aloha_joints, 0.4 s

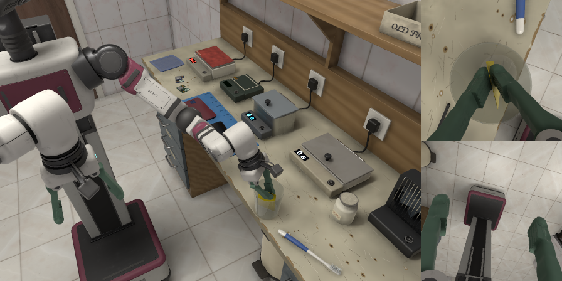R joints 103 0 20 -158 115 -152, 525 51 326, 0 0 -100, 0 -100 0, 100. L joints 26 38 85 21 -92 34, 516 489 81, 33 27 -90, 55 -83 -5, 0. Torso joints 740. Camera 974 120 808, -68 30 -67, 44 89 -5
[0.454, 0.669, 1.480, 0.372, -1.605, 0.593, 0.00, 1.795, -0.008, 0.351, -2.749, 2.011, -2.646, 1.00, 0.740]

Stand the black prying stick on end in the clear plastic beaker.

[0.453, 0.669, 1.480, 0.373, -1.604, 0.591, 0.15, 1.795, -0.008, 0.350, -2.749, 2.010, -2.646, 1.00, 0.740]
